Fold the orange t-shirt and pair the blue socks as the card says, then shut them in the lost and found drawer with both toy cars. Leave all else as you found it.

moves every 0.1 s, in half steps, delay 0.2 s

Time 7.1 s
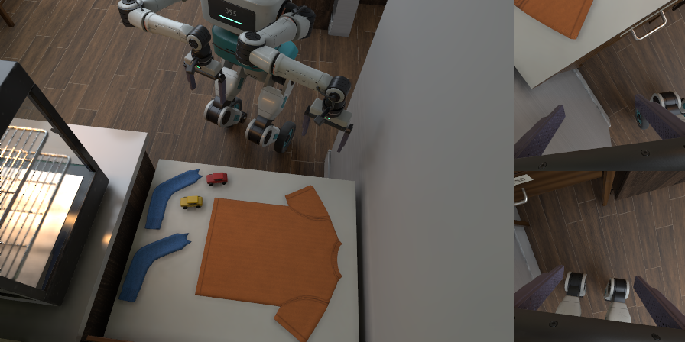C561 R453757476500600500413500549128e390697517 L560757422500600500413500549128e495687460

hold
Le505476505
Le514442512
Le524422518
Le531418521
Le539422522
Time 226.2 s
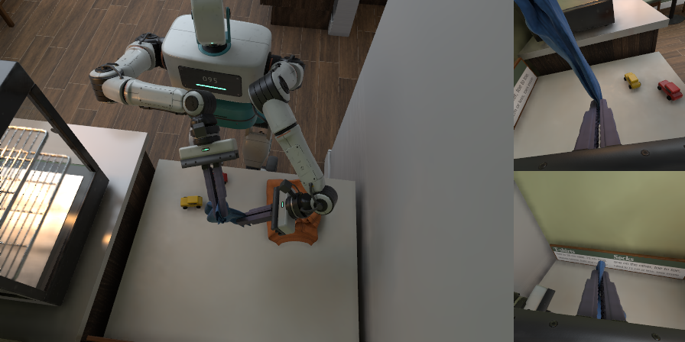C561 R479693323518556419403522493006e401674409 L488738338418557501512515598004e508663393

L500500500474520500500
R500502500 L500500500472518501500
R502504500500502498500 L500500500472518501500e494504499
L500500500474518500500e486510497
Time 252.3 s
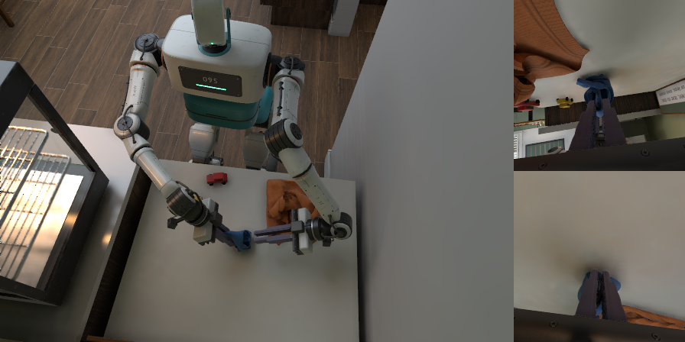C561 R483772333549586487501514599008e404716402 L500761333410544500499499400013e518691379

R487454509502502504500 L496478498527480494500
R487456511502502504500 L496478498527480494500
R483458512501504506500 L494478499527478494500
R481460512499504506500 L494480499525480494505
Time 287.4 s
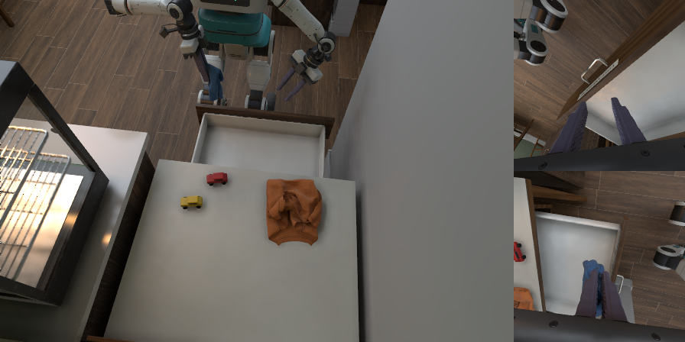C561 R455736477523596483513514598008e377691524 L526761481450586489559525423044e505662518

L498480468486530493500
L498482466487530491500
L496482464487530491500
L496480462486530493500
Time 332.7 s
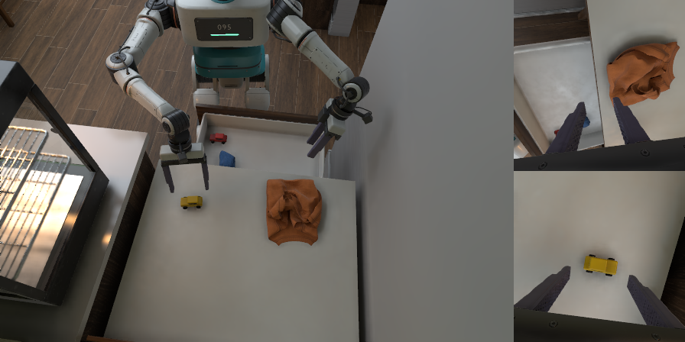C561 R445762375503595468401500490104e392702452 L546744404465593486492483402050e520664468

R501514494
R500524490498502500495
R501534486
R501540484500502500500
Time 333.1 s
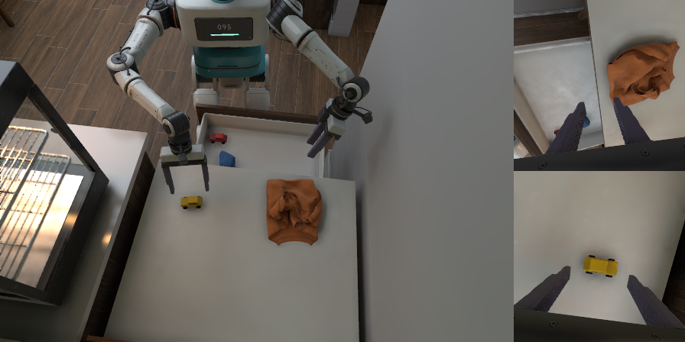C561 R445764374503595468400500490104e393702452 L546744404465593486492483402050e520664468

R501542482500502500496
R499536484498502500495
R500526490498502500500
R499516494
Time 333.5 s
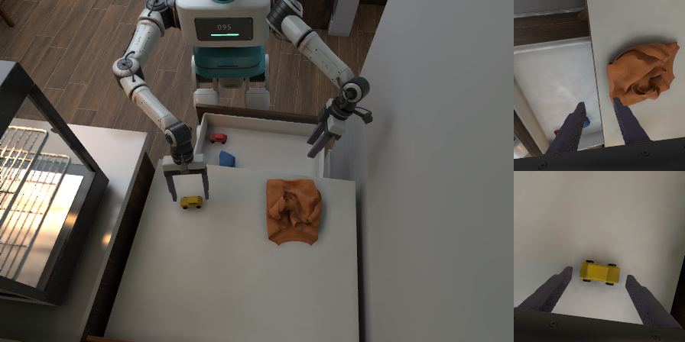C561 R445773371502595468400500492094e396706451 L546744404465593486493483402050e520664468

hold
hold
hold
R500498500500500500496
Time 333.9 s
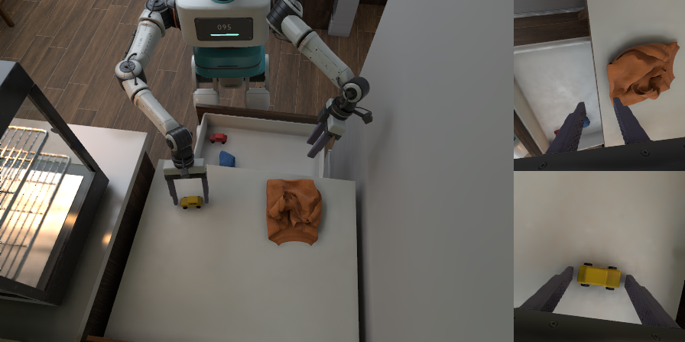C561 R445776370502594467400500492094e397708451 L546744404465593486492483402050e520664468

hold
hold
R500500500500500500496
hold
R500500500500500500496
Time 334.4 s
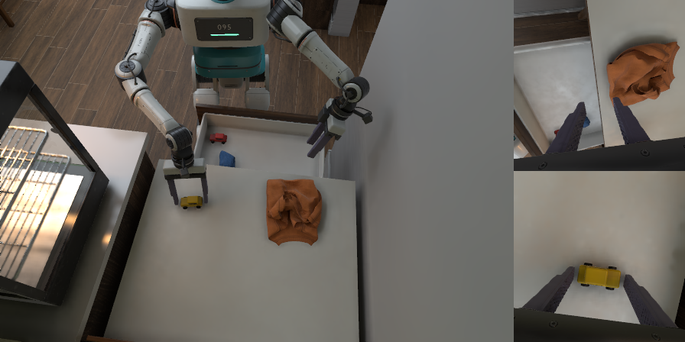C561 R445776370502594467400500492086e397708451 L546744404465593486492483402050e520664468

hold
R500500500500500500496
hold
R500502500500500500496
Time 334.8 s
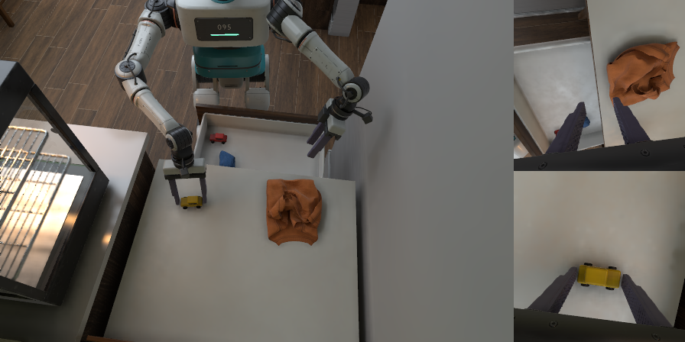C561 R445776370502594467400500492078e397708451 L546744404465593486492483402050e520664468

hold
R500500500500500500496
hold
R500500500500500500496
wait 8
R501478504
R500454508
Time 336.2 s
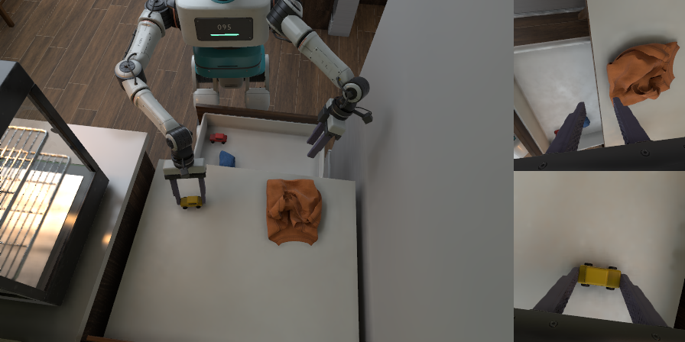C561 R445776370502594467400500492074e397708451 L546744404465593486492483402050e520664468

R503446517500502500500
R509456528
R516470544502502500500
R524480555502504500500
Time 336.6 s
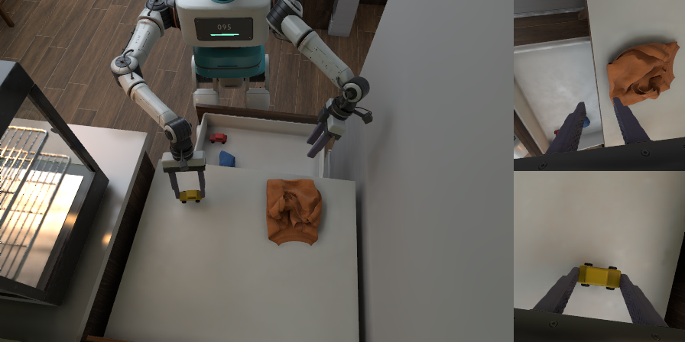C561 R445767372502594467400500493074e395705452 L546744404465593486492483402050e520664468

R534488569502504500500
R538490580500504500500
R542492587500504498500
R544494590502504498500
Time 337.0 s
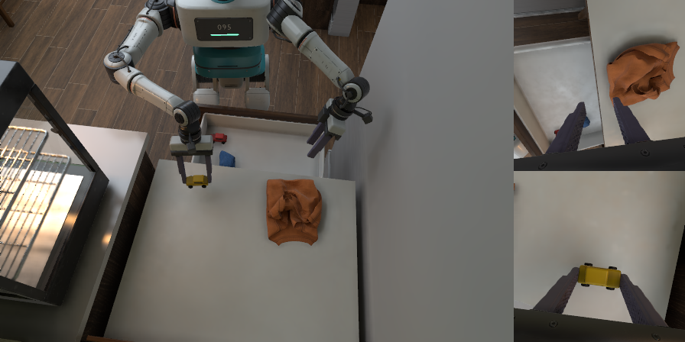C561 R452762388501594466400500496074e390701453 L546744404465593486492483402050e520664468

R546496590502504500500
R546498588502504500500
R543500583502506500500
R542504579502506500500
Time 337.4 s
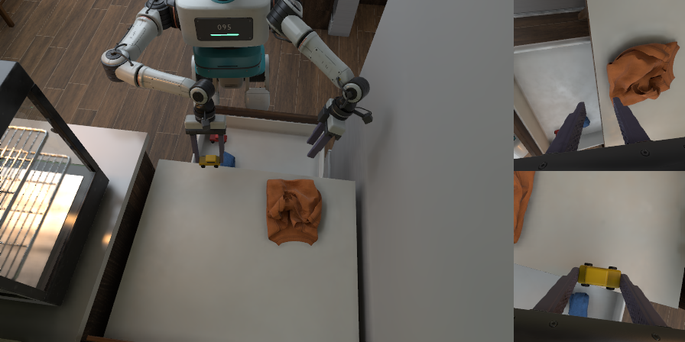C561 R461761405500594466400500499074e389699453 L546744404465593486492483402050e520664468

R542512579502506500500e534492494
R542518581502506500500
R542526581502506500500
R542532579500506498500
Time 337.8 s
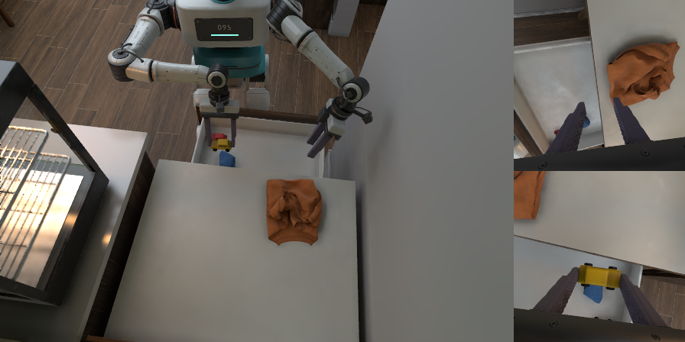C561 R470763423498594467400500504074e395698452 L546744404465593486492483402050e520665468

R539536573500506498500
R536540566
R530544557502504500500
R524548547500506500500
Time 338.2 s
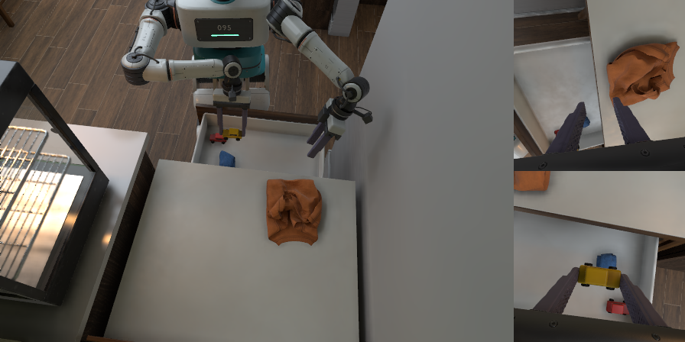C561 R479770440497594467400500508074e405700451 L546744404466593486492483402050e520665468

R519560540
R514570535
R509580528
R506586522
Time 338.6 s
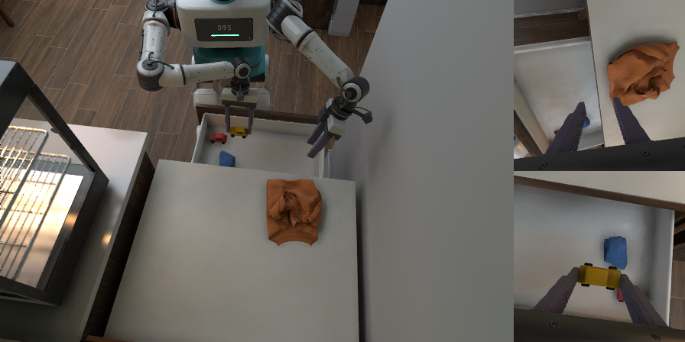C561 R484784450496594467401500511074e416708450 L546744404465593486492483402050e520665468

R503588515
R502582509
R501564504
R500544502
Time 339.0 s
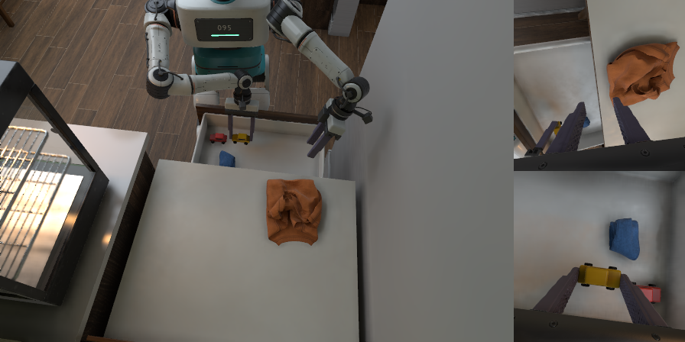C561 R485801454496594467401500511074e419716451 L546744404465593486492483402050e520665468

R500522500
hold
hold
hold
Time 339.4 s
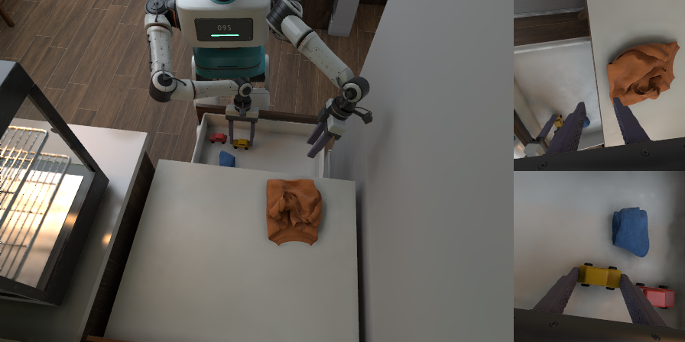C561 R485809454496594467401500511074e420722452 L546744404465593486492483402050e520665468

R498500500
R500504500
R500506500
R500508500
R500508500
R500506502
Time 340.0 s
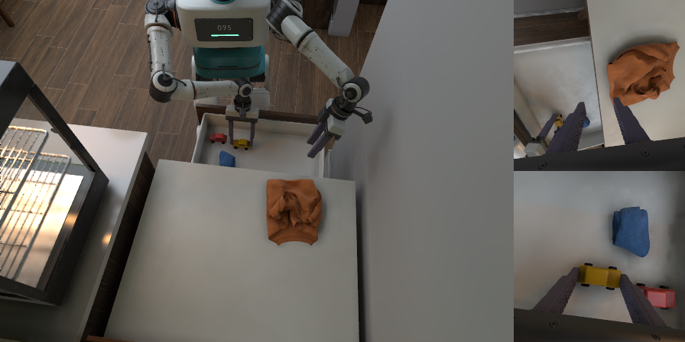C561 R485810454496594467401500511074e420722453 L546744404465593486492483402050e520665468

R500506500
R500506500
R500506500
R500500500
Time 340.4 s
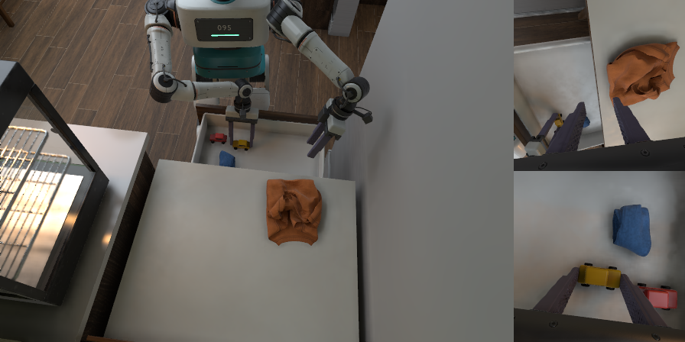C561 R485812454496594467401500511074e420723453 L546744404465593486492483402050e520665468

hold
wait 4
R500500500500500500512 L500500498502492500500
L500502498506486501500
L498504498507478503500
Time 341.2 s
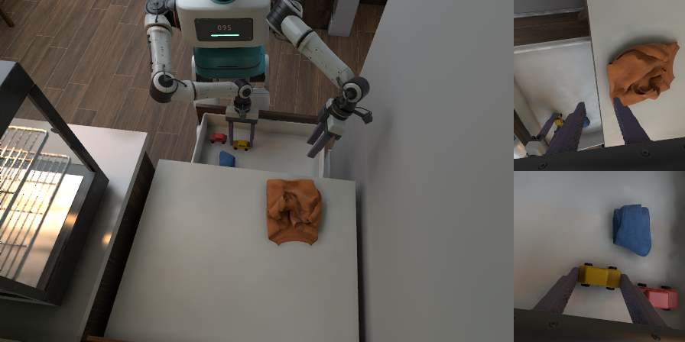C561 R485812454496594467401500511074e420723453 L546744404465593486493483402050e520665468

L499504496509472504500
L501506496511470504500
R500498500 L501506496511470504497
R500488500 L501504496511470504500
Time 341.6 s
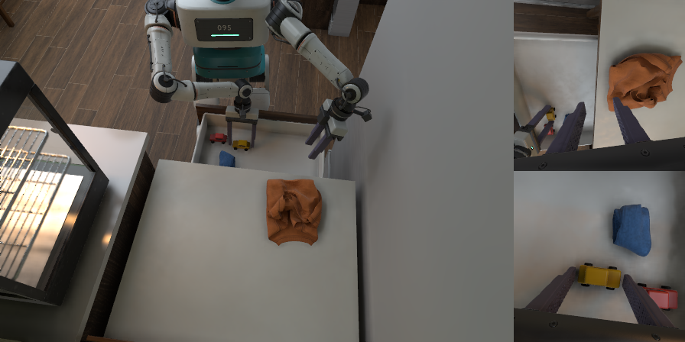C561 R485812454496594467401500511086e420723453 L546745403466593486514490401050e519666467

R500474500 L499504494509470504500
R500460500 L499506494509470504500
R500450500502500500500 L501506496511470504500
R500446498502502498500 L501504496511470504500
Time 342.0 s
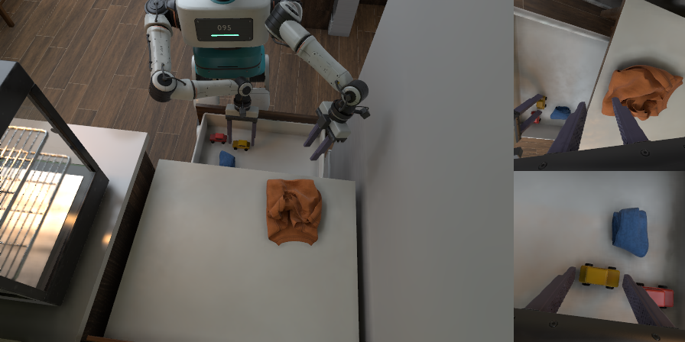C561 R485808454496594467401500511086e420721452 L546746402466593486534498406047e519667466

R500448498500506498496 L501504496509470504500
R501448494501510496500 L501504496509470504500
R504444489501514494493 L501506494509470504500
R505444483501514492500 L501506494511472504500
